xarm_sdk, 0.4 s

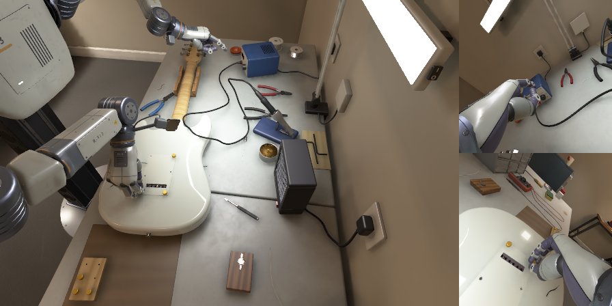R 438 -134 82, 2 0 -100, 31 -95 0, 0, tips 15 39 124, 23 51 124, 5 57 127, -10 43 56, -22 42 51. L 429 464 138, 32 20 -93, -79 -48 -37, 0, tips 33 -78 94, 29 -110 121, 5 -40 64, -10 -37 59, -22 -37 54. Base. Camera 791 -405 716, -19 58 -79, 95 31 0
right.set_servo_cartesian([437.9, -134.5, 81.7, 179.8, -1.0, 18.2])
right.set_gripper_position(1)
right.move_thumb(14.8, 39.0, 124.1)
right.move_index(22.7, 50.7, 123.8)
right.move_middle(4.8, 57.4, 126.5)
right.move_ring(-10.4, 43.2, 55.7)
right.move_little(-21.9, 41.6, 50.9)
left.set_servo_cartesian([429.5, 464.3, 137.9, -158.0, 0.0, -58.5])
left.set_gripper_position(0)
left.move_thumb(33.0, -78.1, 94.5)
left.move_index(29.2, -110.4, 121.0)
left.move_middle(5.3, -40.4, 64.0)
left.move_ring(-10.0, -37.3, 59.0)
left.move_little(-21.9, -37.2, 54.0)
base.move(0.0, 0.0, 0.0)

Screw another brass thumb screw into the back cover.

right.set_servo_cartesian([435.6, -137.3, 80.6, 179.8, -0.5, 18.2])
right.set_gripper_position(24)
right.move_thumb(15.6, 36.8, 124.3)
right.move_index(22.6, 52.1, 124.4)
right.move_middle(4.6, 59.7, 126.6)
right.move_ring(-10.7, 42.9, 55.7)
right.move_little(-21.5, 41.5, 50.9)
left.move_thumb(33.2, -78.3, 94.8)
left.move_index(29.1, -110.7, 120.7)
left.move_middle(5.3, -40.4, 63.9)
left.move_ring(-10.1, -37.4, 58.8)
left.move_little(-21.7, -37.0, 54.4)
base.move(0.0, -0.1, 0.0)
